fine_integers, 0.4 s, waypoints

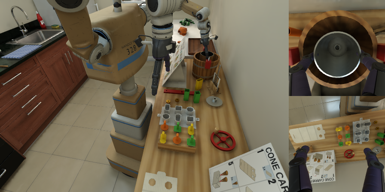R 342 -298 454, 0 0 -100, 0 100 0, 126, tips 0 -74 146, 0 74 147. L 455 504 182, 25 5 -97, 19 -98 0, 92, tips 0 56 146, 0 -53 147. Base. Camera 480 -727 760, -34 68 -65, 92 39 -6
34220,-29847,45355,-1,-31403,32,12610,0,-7441,14611,0,7367,14673,45490,50373,18225,-30780,-2985,-4038,9176,0,5552,14635,0,-5284,14689,0,0,0

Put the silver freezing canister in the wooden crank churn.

34221,-29856,45342,2,-31405,34,12610,0,-7436,14613,0,7360,14675,45422,50282,15484,-30786,-2972,-4110,7676,0,3139,14551,0,-1580,14191,0,1,0
